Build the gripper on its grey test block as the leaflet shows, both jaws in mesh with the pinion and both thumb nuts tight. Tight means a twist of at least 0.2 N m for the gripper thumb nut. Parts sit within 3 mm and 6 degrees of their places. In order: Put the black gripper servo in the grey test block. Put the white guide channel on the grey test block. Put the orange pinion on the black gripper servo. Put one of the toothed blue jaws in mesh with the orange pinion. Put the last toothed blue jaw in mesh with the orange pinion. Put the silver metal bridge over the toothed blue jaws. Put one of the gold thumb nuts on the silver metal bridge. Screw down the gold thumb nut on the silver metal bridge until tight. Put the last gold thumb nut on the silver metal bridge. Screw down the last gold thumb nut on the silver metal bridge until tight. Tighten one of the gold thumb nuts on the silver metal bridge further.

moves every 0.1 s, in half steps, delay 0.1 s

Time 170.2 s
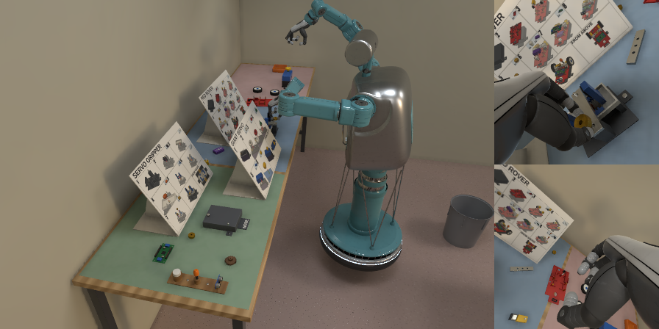C535 R561649746500600500407500537019t517523606i517571607m506543574e640636767 L531731694500600499597500477009t516471624i516438625m507455563e540676617

hold
hold
L498508501499500502500
L499514502497500503500
L499514502496500501500
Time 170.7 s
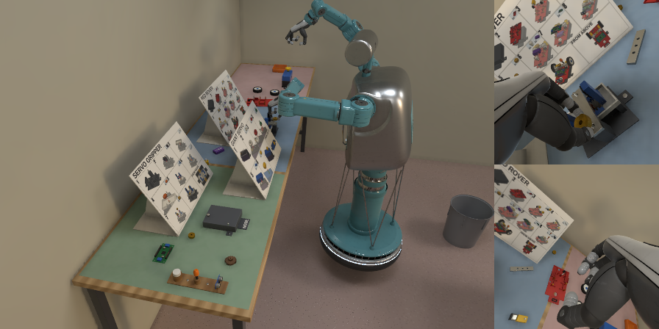C535 R561649746500600500407500537019t517523606i517571607m506543574e640636767 L531732694499600499597501476009t516471624i516438625m507455563e540676617

L498510501
L500506500
hold
hold
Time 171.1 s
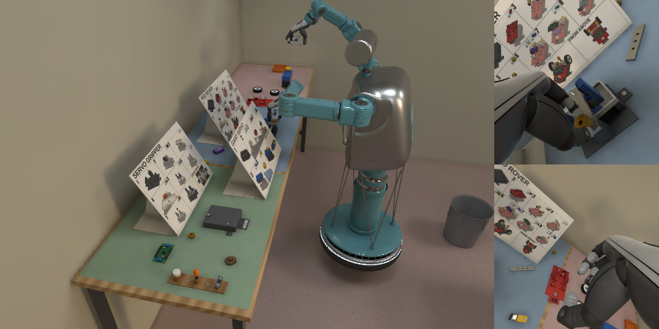C535 R561649746500600500407500537019t517523606i517571607m506543574e640636767 L531733694499600498597500476009t516471624i516438625m507455563e540677618

L500504500
L500508500
L500508500
L500506500
